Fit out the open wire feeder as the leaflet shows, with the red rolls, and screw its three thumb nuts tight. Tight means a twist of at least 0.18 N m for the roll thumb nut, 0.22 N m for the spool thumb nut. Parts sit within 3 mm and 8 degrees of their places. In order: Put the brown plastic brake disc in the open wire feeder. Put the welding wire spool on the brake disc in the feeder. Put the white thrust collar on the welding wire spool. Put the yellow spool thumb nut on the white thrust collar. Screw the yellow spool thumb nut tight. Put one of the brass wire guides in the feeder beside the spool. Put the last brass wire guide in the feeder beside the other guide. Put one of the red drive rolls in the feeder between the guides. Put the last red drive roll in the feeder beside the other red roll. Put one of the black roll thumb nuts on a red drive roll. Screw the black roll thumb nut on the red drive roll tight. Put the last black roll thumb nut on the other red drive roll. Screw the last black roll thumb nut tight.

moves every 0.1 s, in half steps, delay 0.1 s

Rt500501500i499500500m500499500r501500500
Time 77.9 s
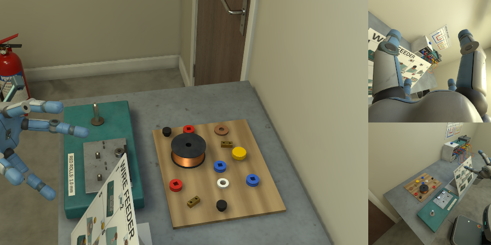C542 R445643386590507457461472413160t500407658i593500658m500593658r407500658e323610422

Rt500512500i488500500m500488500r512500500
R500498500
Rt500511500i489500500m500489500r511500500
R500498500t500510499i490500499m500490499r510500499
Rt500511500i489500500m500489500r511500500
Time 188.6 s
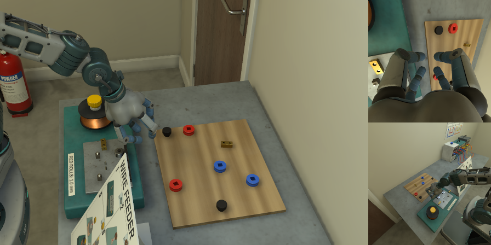C542 R481709472544588516573475436036t500473658i527500657m500528657r473500657e396610445

R556502507509504482500
R564504507508506488500
R571506507506506491500
R577506508508506494500
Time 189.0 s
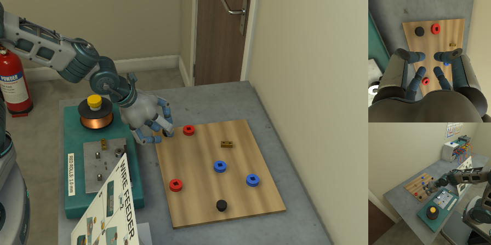C542 R495710473553583518568472432036t500473658i527500657m500528657r473500657e405612446

R581506507507506496500
R577508506506504500500
R573508507504504501500
R566508507502504509500
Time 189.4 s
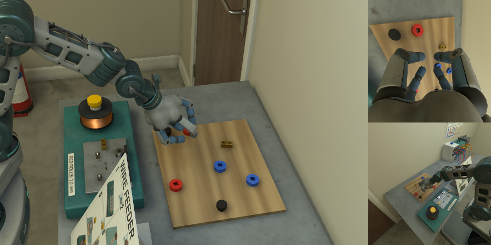C542 R511712475554582520565474429036t500473658i527500657m500528657r473500657e420616447

R564508507499504518500
R564510507497504526500
R566512508496504530500e589546507
R562514506494504529500
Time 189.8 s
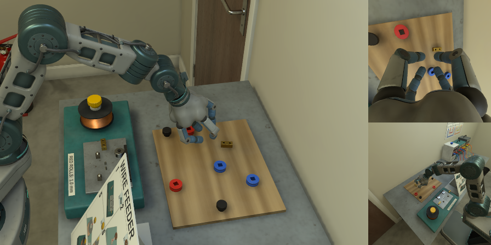C542 R524714477540590516566484427036t500473658i527500657m500528657r473500657e437623448

R556514507494502523500
R546514504496502515500
R532514503
R518510503
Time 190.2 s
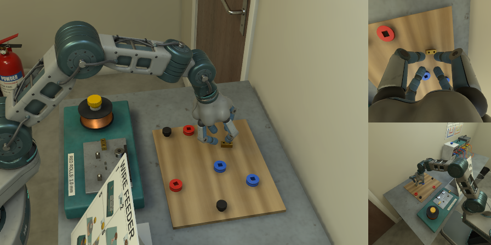C542 R534717478528595512567490426036t500473658i527500657m500528657r473500657e451631449

hold
hold
R501500498
hold
hold
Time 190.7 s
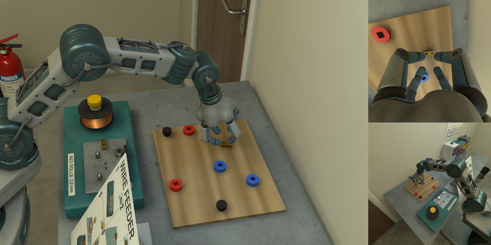C542 R535718478528595513567490426036t500473658i527500657m500528657r473500657e451632449

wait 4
R501504502499500504500
R505508505496500507500
R510512509494500513500
R513516512492500521500
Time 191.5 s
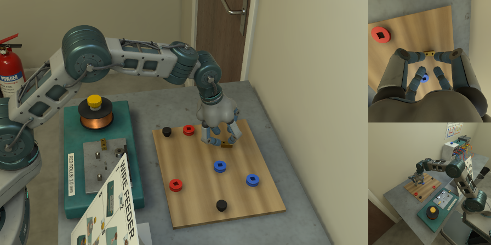C542 R535719478525596511567491426036t500473658i527500657m500528657r473500657e455635450

R515518512489500526500
R515522512488500528500
R513520512489500524500
R509518506491500518500
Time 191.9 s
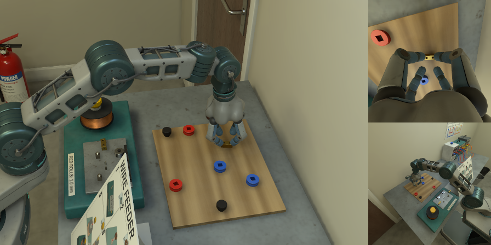C542 R538723481505600502568498427036t500473658i527500657m500528657r473500657e469649452

R503520503495500511500
R500522500t500505500i495500500m500495500r504500500
R500522500
R500518500t500506500i495500500m500495500r504500500
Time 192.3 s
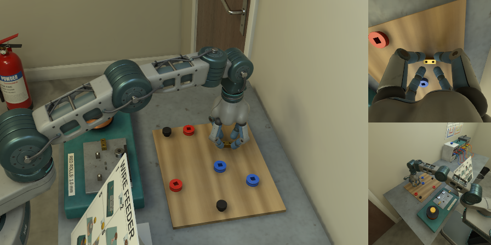C542 R538727481500600500568500427032t500475658i526500658m500526657r474500657e473657452

R502512501t500506500i495500500m500495500r504500500
Rt500506500i495500500m500495500r504500500
Rt500500499i495500500m500499500r499500500
R501502498t500503498i496500498m500495498r504500498
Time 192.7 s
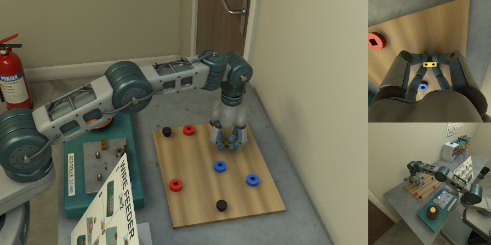C542 R538729482500600500568500427023t500480658i521500658m500522658r477500658e473657452

Rt500508496i489500494m500488494r511500495
Rt500512494i484500491m500482491r518500491
Rt500512494i483500491m500482490r518500491
Rt500511495
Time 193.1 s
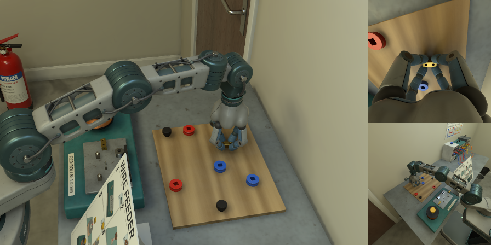C542 R538729481500600500568500427019t500482656i519500657m500520657r479500656e473657452

hold
Rm500483492
hold
hold
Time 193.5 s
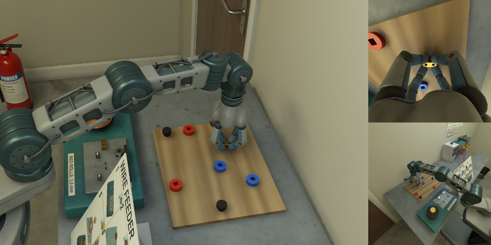C542 R538729481500600500568500427019t500482657i519500657m500520657r479500656e473657452

R500486500
R498472499
R489462495501504498500
R480460490504508493500
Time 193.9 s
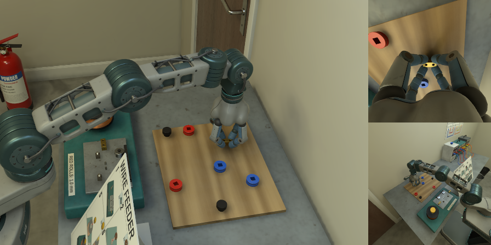C542 R538725481501600500567500426019t500482657i519500657m500520657r479500656e471653452

R468462489508512486500
R459466485512518480500
R453472481513522476500
R449478480515524475500e401426492
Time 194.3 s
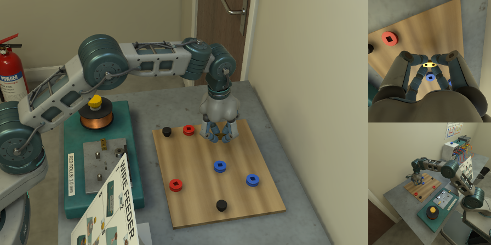C542 R529717478517598508556497417019t500482657i519500657m500520657r479500656e455634450

R447482480515524475500
R446484479516524477500
R446486477518524478500
R446488477520522479500
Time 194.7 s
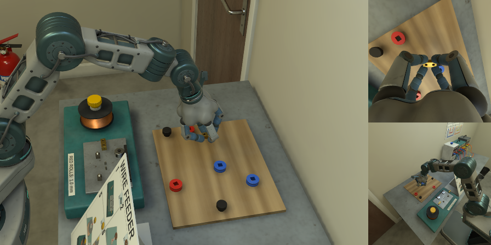C542 R520714474534593516542500409019t500482657i519500657m500520657r479500656e435622448

R444488479520522479500
R446490479522522481500t500510495m499483491
R446492479520522487500
R446492479519520493500
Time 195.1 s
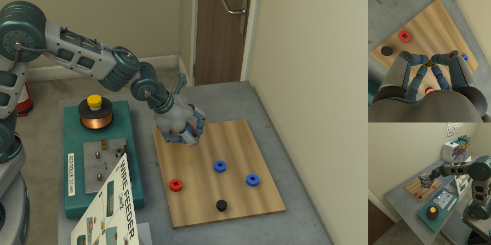C542 R509712470549584523528510404019t500482657i519500657m500520657r479500656e419616444

R444492479516522502500
R440492478514524510500
R440494476513524514500
R440494476511524513500
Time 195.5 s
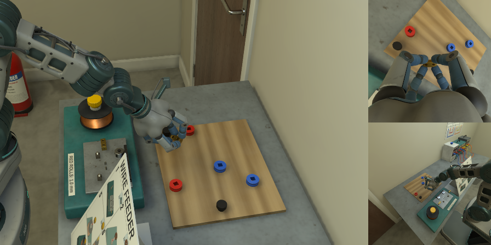C542 R495710465549584524508522403019t500482657i519500657m500520657r479500656e408612442

R442494476508524515500m499483491
R442496478507524519500m499483491
R442498478507524521500m499483491
R442498476507526521500m499483491
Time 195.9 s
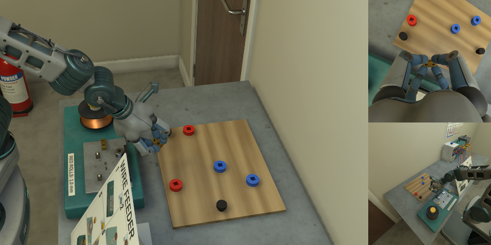C542 R484709460544588521491527404019t500482657i519500657m500520657r479500656e398610441

R446498479504524522500m499483491
R451498483500522525500m499483491
R461500483494518529500m498483491
R465500484491518533500m498483491
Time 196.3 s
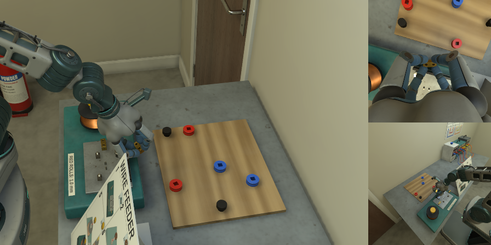C542 R473709456531594515471524408019t500482657i519500657m500520657r479500656e392610441

R464502486491518533500m498483491
R462502486489520532500m498483491
R459504485490520530500m498483491
R459506483489522526500m498483491
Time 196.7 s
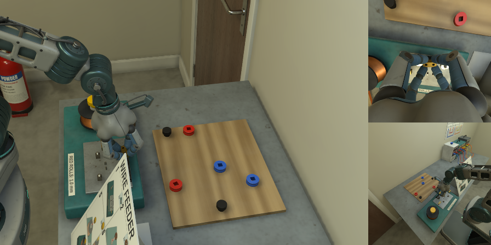C542 R464710453511599505454510412019t500482657i519500657m500520657r479500656e395610442

R457508482490518520500m498483491
R459512485494514515500m498483491
R466514487m498482491
R478514490499502504500m498482491
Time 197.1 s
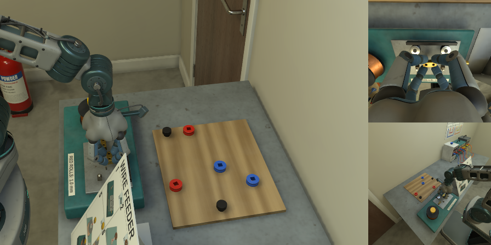C542 R456712449500600500444501417019t500482657i519500657m500520657r479500656e394610442

R489510495m498482491
Rm498483491
Rm498483491
Rt500509496m498482491
Rm498482491
Rm498482491
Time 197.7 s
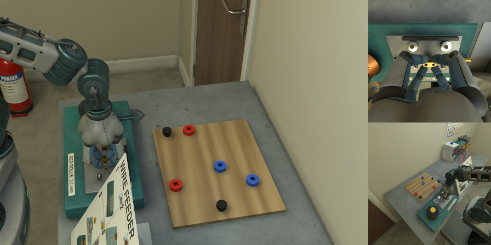C542 R454714449500600500444500417019t500482657i519500657m500520657r479500656e394610442

Rm498482491
Rm498482491
Rm498482491
Rm498482491
Rm498482491
Rm498482491
Rm498482491
R499500502501502498500m498482491
R499502502m498482491
R499506502500502500500m498482491
R500508500m497482491
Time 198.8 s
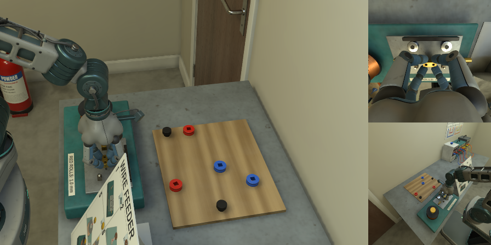C542 R454714449500600500444500417019t500482657i519500657m500520657r479500656e394610442

R500510500m497482491
R500512500m497482491
R500514500m497482491
R500514500m497482491
